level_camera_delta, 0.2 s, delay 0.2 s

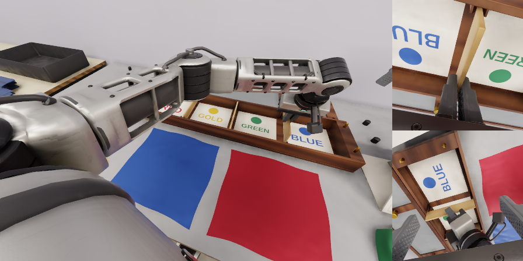R 418 178 281, -23 97 11, -42 0 -91, 110. L 307 343 386, 14 91 40, -94 0 34, 4. Base. Head 35 46. Camera 420, 0 72 69, 100 0 0

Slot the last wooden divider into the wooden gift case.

L500502500500500500496 B500500500 E500500
